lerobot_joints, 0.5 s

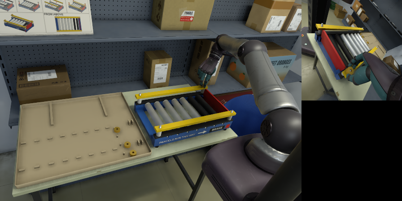R joints 26 78 2 26 20 106 -143, 612 -198 128, 0 0 -100, -48 88 0, 23, tips 15 31 125, 24 68 126, 6 68 125, -10 40 66, -22 39 59. Torso joints 665. Base. Camera -156 539 710, 71 -38 -59, -39 -91 13
{"j1.pos": 25.5, "j2.pos": 78.4, "j3.pos": 1.7, "j4.pos": 25.6, "j5.pos": 20.2, "j6.pos": 106.1, "j7.pos": -143.3, "grip.pos": 24, "thumb_x.pos": 14.9, "thumb_y.pos": 30.6, "thumb_z.pos": 124.7, "index_x.pos": 24.1, "index_y.pos": 68.0, "index_z.pos": 126.0, "middle_x.pos": 6.2, "middle_y.pos": 68.4, "middle_z.pos": 125.5, "ring_x.pos": -9.8, "ring_y.pos": 40.0, "ring_z.pos": 65.9, "little_x.pos": -21.6, "little_y.pos": 38.6, "little_z.pos": 59.4, "t1.pos": 665.4, "forward.pos": 0.0, "left.pos": 0.0, "turn_left.pos": 0.0}

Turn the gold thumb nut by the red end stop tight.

{"j1.pos": 25.6, "j2.pos": 78.1, "j3.pos": 1.7, "j4.pos": 26.3, "j5.pos": 20.3, "j6.pos": 105.6, "j7.pos": -143.1, "grip.pos": 2, "thumb_x.pos": 19.4, "thumb_y.pos": 65.8, "thumb_z.pos": 107.1, "index_x.pos": 20.9, "index_y.pos": 46.0, "index_z.pos": 118.3, "middle_x.pos": 5.1, "middle_y.pos": 48.7, "middle_z.pos": 117.6, "ring_x.pos": -9.8, "ring_y.pos": 40.0, "ring_z.pos": 60.9, "little_x.pos": -20.5, "little_y.pos": 39.8, "little_z.pos": 56.1, "t1.pos": 665.4, "forward.pos": 0.0, "left.pos": 0.1, "turn_left.pos": 0.0}
